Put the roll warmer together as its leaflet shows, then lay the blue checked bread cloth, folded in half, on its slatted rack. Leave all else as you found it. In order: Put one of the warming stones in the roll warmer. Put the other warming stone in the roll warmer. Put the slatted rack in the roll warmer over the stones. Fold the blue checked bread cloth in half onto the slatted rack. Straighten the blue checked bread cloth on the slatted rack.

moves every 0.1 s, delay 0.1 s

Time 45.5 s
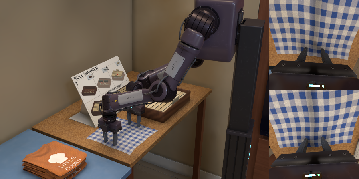C523 R502747688500600500417500555046e581656710 L473747642500600500584500446044e533653595

L502500500500500500504
L502500500500500500504
R502503500500500500504 L501500500500500500504
R502503501500500500504 L501500500500500500504
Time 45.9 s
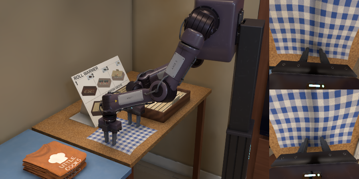C523 R502747688500600500416500555040e581656710 L473747642500600500584500446032e533653595

R502503501499500500504 L501500501500500500504
R502503501500500500504 L501500500500500500504
R503503501500500500504 L501500500500500500504
R503503501500500500504 L501500500500500500504
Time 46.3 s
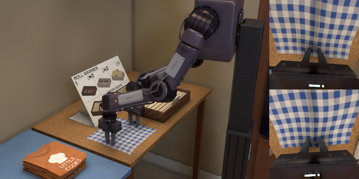C523 R502747688500600500416500555029e581656710 L473747642500600500584500446021e533653595

R503503501500500500504 L501500500500500500504
R502503501500500500504 L501500500500500500504
R502503501500500500504 L501500500500500500504
R502503501500500500504 L501500500500500500504
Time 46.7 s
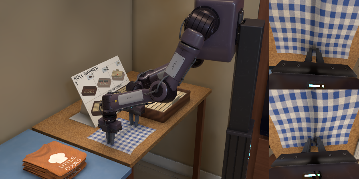C523 R502747688500600500416500555019e581656710 L473747642500600500584500446009e533653595

R502503501500500500504 L501500500500500500504
R502503501500500500504 L501500500500500500504
R502503501500500500504 L501500500500500500504
R502503501500500500504 L501500501500500500490
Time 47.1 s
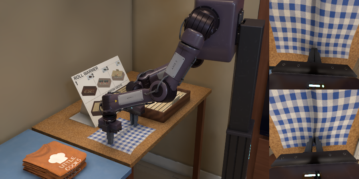C523 R502747688500600500416500555011e581656710 L473747642500600500584500446000e533653595

R503503501500501500504
R503503501500501500504
R502503501500500500504
R502503502500500500504
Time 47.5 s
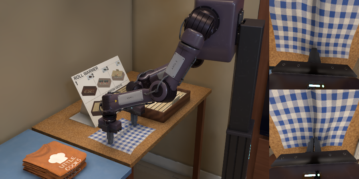C523 R502747687500600500416500555002e581656710 L473747642500600500584500446000e533653595

hold
R502502502
R502499502 L501496500
R502494502 L501492500
R502489501 L501488500
R502487500 L501486500
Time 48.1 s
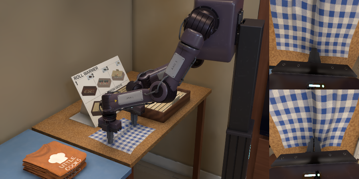C523 R502746688500600500416500555002e582657710 L473745642500600500584500446000e534654594

R502491500 L502490500
hold
R501499501
hold
